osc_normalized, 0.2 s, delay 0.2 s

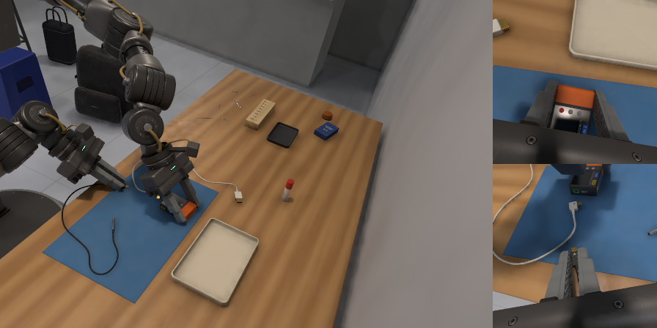R 553 -25 817, 75 23 -62, 29 -96 0, 10. L 731 -26 820, 59 -9 -81, -15 -99 0, 44. Camera 935 -526 1425, -15 76 -64, 93 33 18

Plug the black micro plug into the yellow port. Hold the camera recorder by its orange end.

[0.022, 0.008, 0.049, 0.000, 0.000, 0.030, 1.00, -0.011, 0.046, 0.046, 0.000, -0.002, -0.242, 0.45]
